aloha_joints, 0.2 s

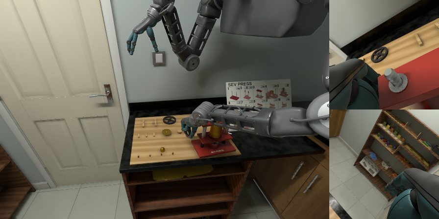R joints 10 11 -9 144 7 -115 16, 412 -206 1342, 0 0 -100, 100 0 0, 96, tips 15 -12 123, 21 106 124, 4 106 125, -13 107 122. L joints 21 31 -81 97 41 -35 -23, 254 -17 950, 0 0 -100, -6 100 0, 8, tips 15 -35 124, 24 -58 125, 6 -60 125, -10 -43 55. Torso joints 685. Base. Camera 576 505 1465, -29 -81 -51, -94 35 -2
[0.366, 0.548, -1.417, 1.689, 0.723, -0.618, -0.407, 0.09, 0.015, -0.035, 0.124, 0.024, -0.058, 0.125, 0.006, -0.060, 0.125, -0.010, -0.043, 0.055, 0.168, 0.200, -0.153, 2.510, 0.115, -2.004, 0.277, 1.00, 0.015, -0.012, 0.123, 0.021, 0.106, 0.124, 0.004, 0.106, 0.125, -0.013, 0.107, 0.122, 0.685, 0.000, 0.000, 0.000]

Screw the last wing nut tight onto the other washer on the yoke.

[0.283, 0.604, -1.328, 1.862, 0.543, -0.717, -0.213, 0.00, 0.015, -0.046, 0.121, 0.023, -0.055, 0.124, 0.005, -0.052, 0.122, -0.010, -0.043, 0.055, 0.168, 0.200, -0.153, 2.510, 0.115, -2.004, 0.277, 1.00, 0.015, -0.012, 0.123, 0.021, 0.106, 0.124, 0.004, 0.106, 0.125, -0.013, 0.107, 0.122, 0.685, 0.000, 0.000, 0.000]
